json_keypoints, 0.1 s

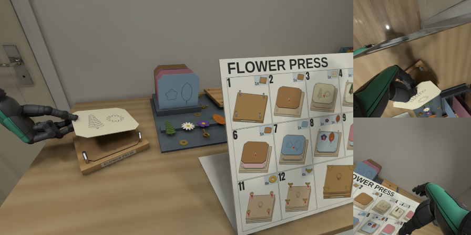R 449 -341 338, 43 0 -90, 90 0 43, 96, tips 15 -12 123, 21 106 124, 4 106 125, -13 107 122, -28 104 102. L 594 265 97, 55 -79 -27, 14 -24 96, 0, tips 15 -41 124, 23 -52 126, 6 -52 125, -10 -43 56, -22 -42 51. Base. Head -1 13. Camera 237 -1 320, 86 -1 -52, -1 -100 0
{"right": {"points": [398.1, -340.6, 446.2, 396.8, -340.8, 312.9, 501.7, -341.2, 362.3], "thumb": [14.9, -12.0, 123.1], "index": [21.1, 105.6, 124.2], "middle": [4.0, 106.3, 125.3], "ring": [-12.5, 106.7, 121.6], "little": [-28.1, 104.4, 102.2]}, "left": {"points": [527.4, 359.3, 129.5, 595.2, 262.5, 106.2, 592.4, 267.3, 87.0], "thumb": [15.0, -40.8, 124.3], "index": [22.6, -52.0, 125.8], "middle": [5.5, -51.6, 125.3], "ring": [-9.9, -43.0, 56.1], "little": [-22.0, -42.2, 50.8]}, "base": [0.0, 0.0, 0.000], "head": [-0.013, 0.225]}

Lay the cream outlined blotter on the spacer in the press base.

{"right": {"points": [398.3, -340.7, 446.1, 396.9, -340.9, 312.8, 501.8, -341.3, 362.2]}, "left": {"points": [527.5, 360.1, 107.3, 595.4, 263.5, 83.7, 592.7, 268.4, 64.5], "thumb": [17.5, -61.0, 115.7], "index": [20.5, -40.6, 121.1], "middle": [5.3, -42.1, 120.7], "ring": [-10.2, -42.5, 55.7], "little": [-21.7, -42.3, 50.9]}}
